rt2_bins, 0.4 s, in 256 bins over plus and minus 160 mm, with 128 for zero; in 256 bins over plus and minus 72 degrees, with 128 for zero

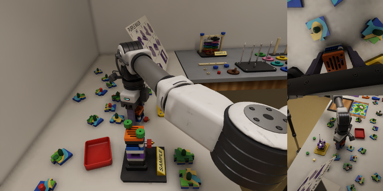R 748 -262 15, 1 -1 -100, -41 -91 1, 63. Base. Camera 740 219 386, -4 -86 -51, -100 8 -5

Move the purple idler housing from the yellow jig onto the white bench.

0 128 128 136 128 128 128 101 128 128 128
